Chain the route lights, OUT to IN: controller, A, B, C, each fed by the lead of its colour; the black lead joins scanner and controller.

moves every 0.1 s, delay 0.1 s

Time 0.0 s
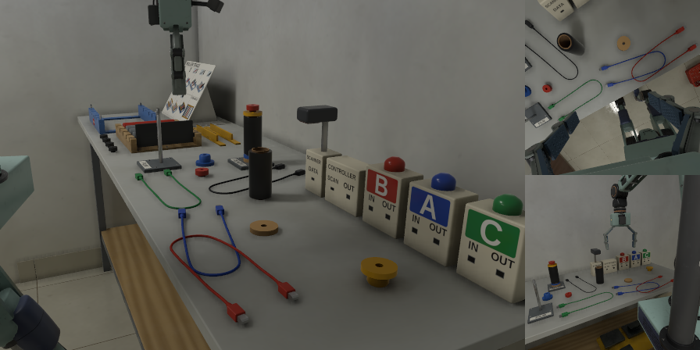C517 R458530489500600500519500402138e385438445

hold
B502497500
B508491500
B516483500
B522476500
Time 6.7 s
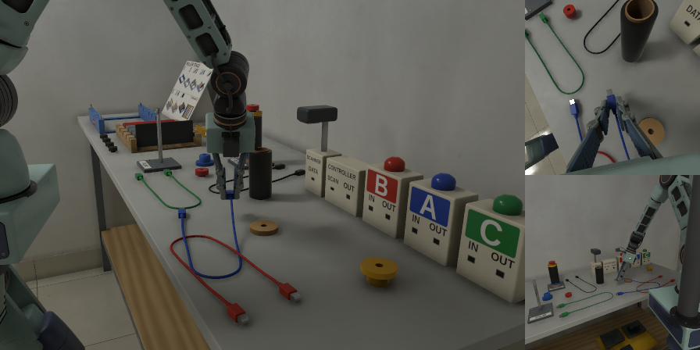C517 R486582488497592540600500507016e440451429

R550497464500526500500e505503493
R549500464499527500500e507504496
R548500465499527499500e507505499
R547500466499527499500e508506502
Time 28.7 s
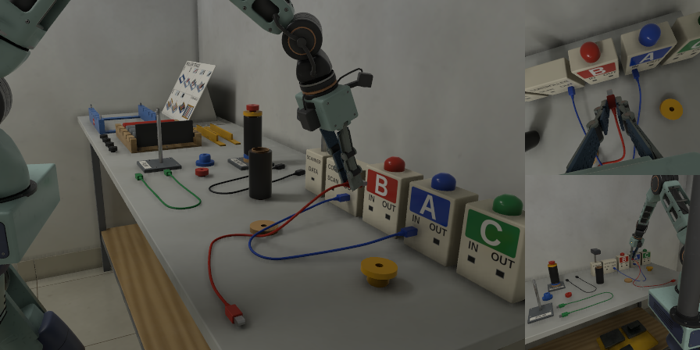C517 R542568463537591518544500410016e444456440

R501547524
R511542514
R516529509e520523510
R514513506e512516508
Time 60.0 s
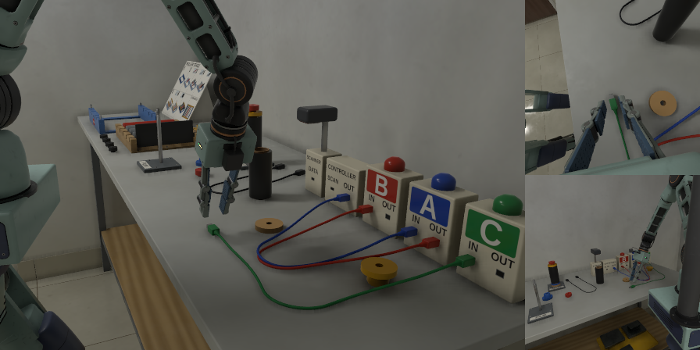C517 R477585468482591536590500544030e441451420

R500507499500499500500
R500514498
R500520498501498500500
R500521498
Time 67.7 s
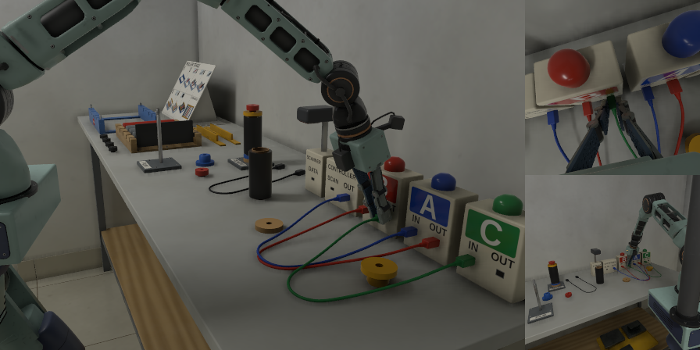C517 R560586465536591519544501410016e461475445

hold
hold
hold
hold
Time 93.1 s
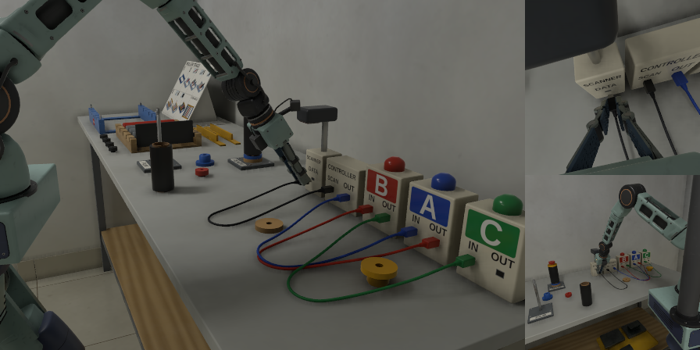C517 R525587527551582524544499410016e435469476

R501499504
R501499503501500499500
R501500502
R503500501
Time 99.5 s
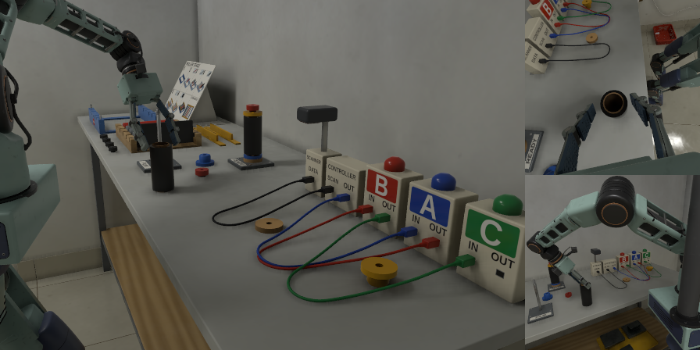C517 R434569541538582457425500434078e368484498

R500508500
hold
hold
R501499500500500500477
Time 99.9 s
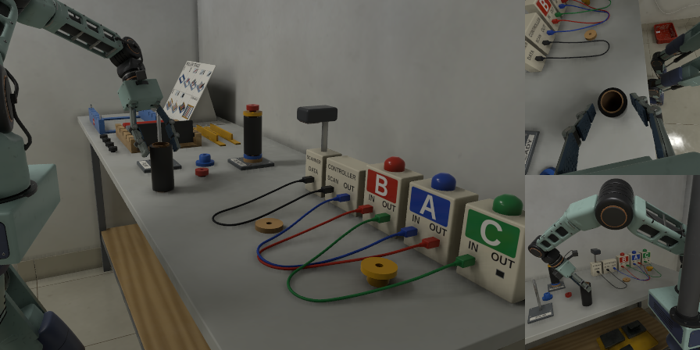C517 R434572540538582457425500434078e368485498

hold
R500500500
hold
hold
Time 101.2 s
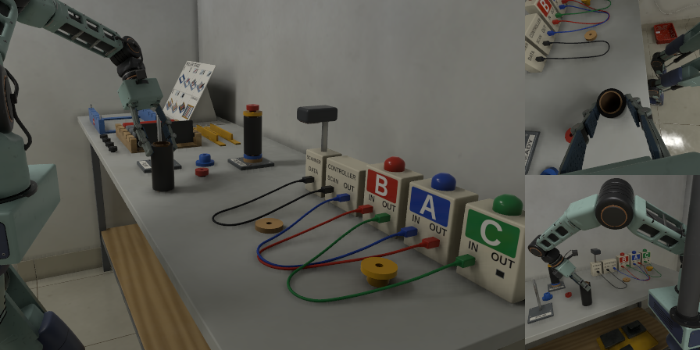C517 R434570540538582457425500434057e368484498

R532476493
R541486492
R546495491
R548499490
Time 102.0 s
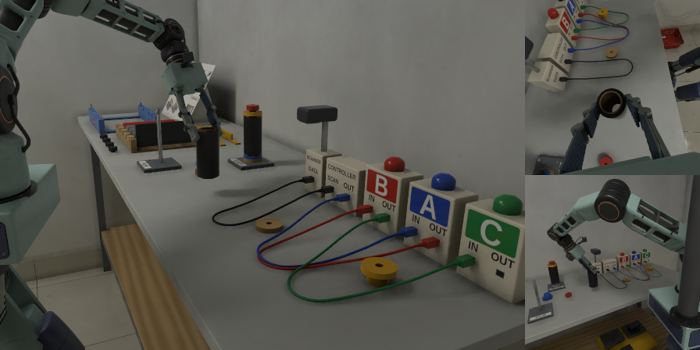C517 R470561533537582457425500434057e390481500

R546501490
R547503491
R544507491
R533514493
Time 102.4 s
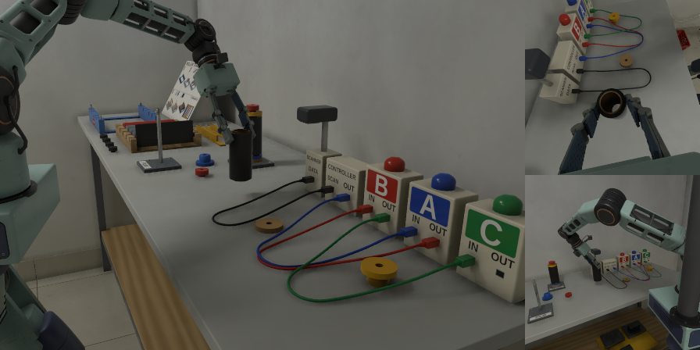C517 R488561530537582457425500434057e401484501

R520519496e512515506
R508518499
R502514500
R500510500
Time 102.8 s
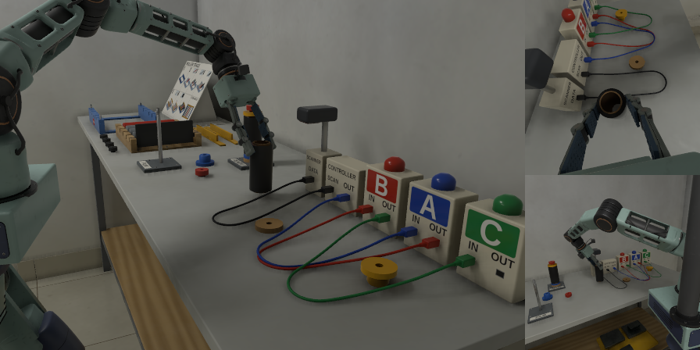C517 R499568528537582457425500434057e407490503

R500507500
hold
hold
hold
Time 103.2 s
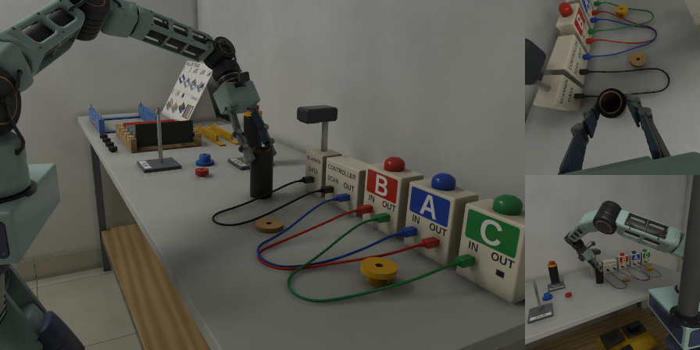C517 R499572528538582457425500434057e408492503

R500500500500500500521
hold
hold
hold
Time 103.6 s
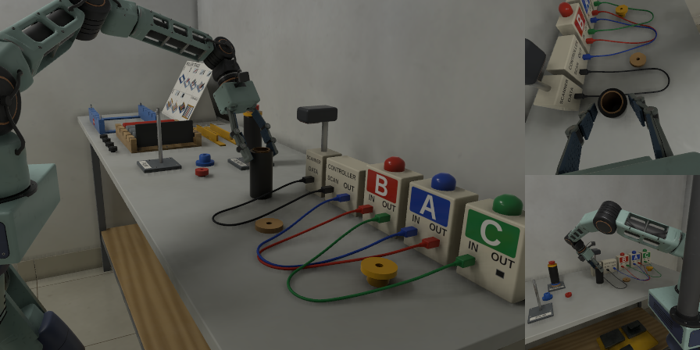C517 R499572528538582457425500434078e407491503

hold
hold
R500494500
R500484500
R496471498
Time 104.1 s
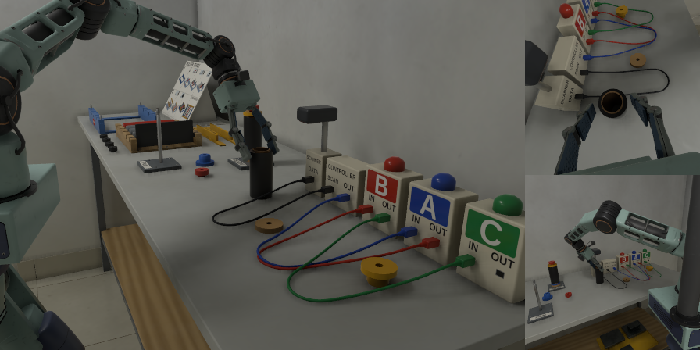C517 R499570528538582457425500434078e407491503

R491462496
R483460492
R475462488
R471467486
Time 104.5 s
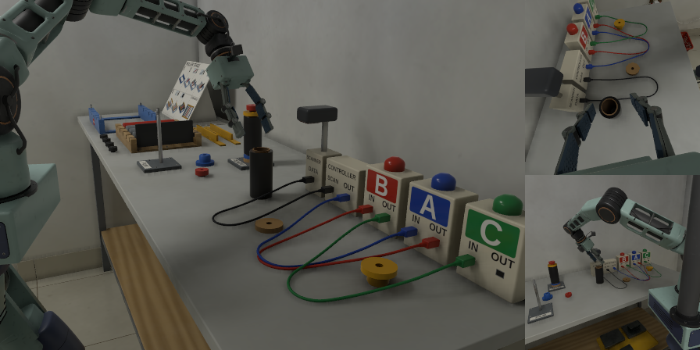C517 R492552524538582458425501434078e400478497

R472474487
R479482490
R490492495
hold
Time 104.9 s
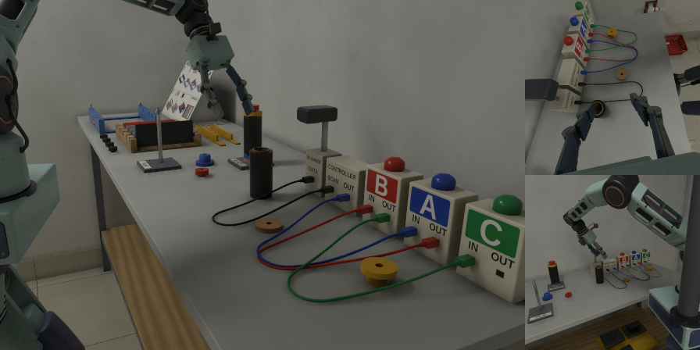C517 R483544520538582458425501434078e392470492

hold
hold
hold
hold
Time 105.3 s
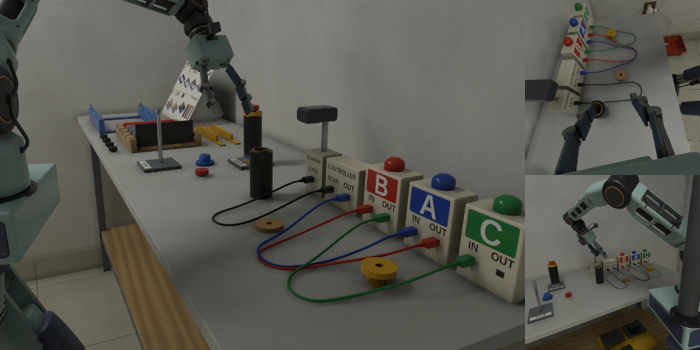C517 R483544520538582457425500434078e392470492

R500500500
hold
hold
hold
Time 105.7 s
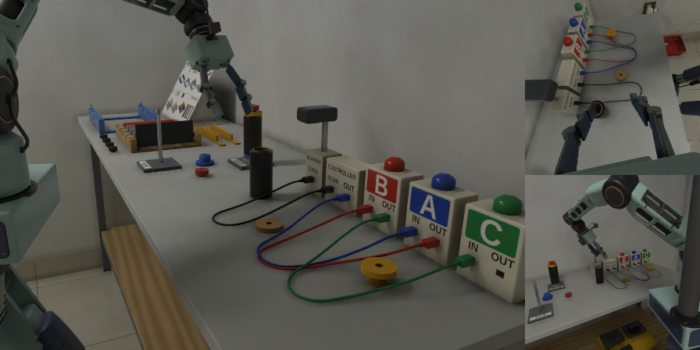C517 R483544520538582457425500434078e392471492

hold
hold
hold
hold
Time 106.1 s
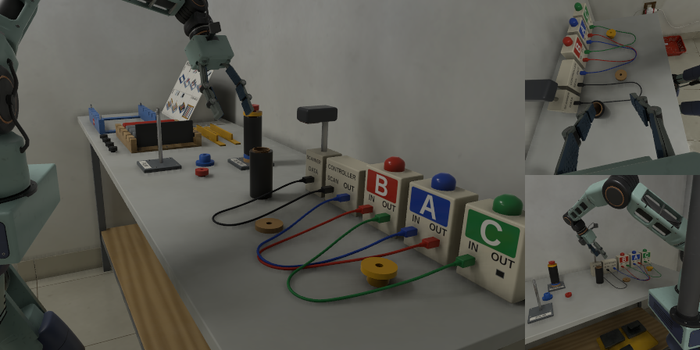C517 R483544520538582457425500434078e392471492

done
